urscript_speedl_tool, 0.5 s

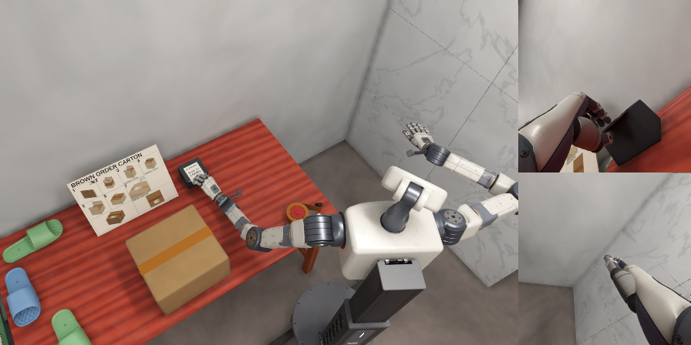R 714 1399 1084, -1 95 31, -3 -31 95, 30, tips 55 104 75, 27 144 97, 4 154 102, -18 145 98, -40 123 85. L -264 1647 1055, -71 45 54, 25 88 -40, 14, tips 15 -31 124, 21 -60 126, 4 -61 125, -12 -62 121, -28 -63 110. Base. Camera 1724, 1 83 56, 100 -2 0

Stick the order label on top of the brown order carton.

speedl(in_tool([0.000, 0.000, 0.000, 0.00, 0.00, 0.00]), a=5) # right
rq_move(176) # right
set_thumb([0.000, 0.000, 0.000]) # right
set_index([0.000, 0.000, 0.000]) # right
set_middle([0.000, 0.000, 0.000]) # right
set_ring([0.000, 0.000, 0.000]) # right
set_little([0.000, 0.000, 0.000]) # right
speedl(in_tool([0.000, 0.000, 0.000, 0.00, 0.00, 0.00]), a=5) # left
rq_move(254) # left
set_thumb([0.000, -0.014, 0.000]) # left
set_index([0.000, 0.006, -0.001]) # left
set_middle([0.000, 0.016, 0.000]) # left
set_ring([0.000, 0.016, 0.000]) # left
set_little([0.000, 0.015, 0.000]) # left
set_base([0.000, 0.000, 0.000])
